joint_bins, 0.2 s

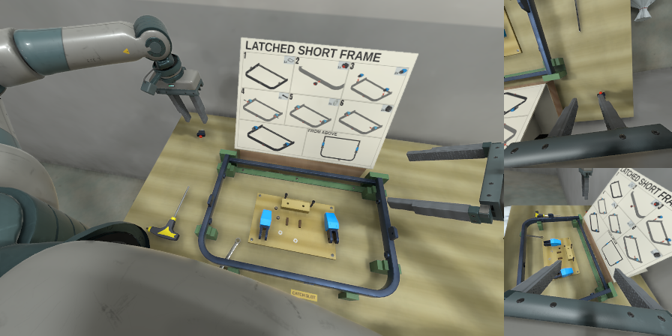R joints 86 77 -86 138 -80 47 -21, 454 -203 238, 23 67 -71, 96 -26 7, 128. L joints 89 70 -92 117 -94 78 -125, 542 383 146, 14 -9 -99, -13 99 -11, 50. Torso joints 715. Base. Head 21 56. Camera 121 25 623, 52 20 -83, 35 -94 0

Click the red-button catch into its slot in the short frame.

128 128 128 128 128 128 128 255 118 120 123 112 116 126 142 100 128 128 128 128 128 128
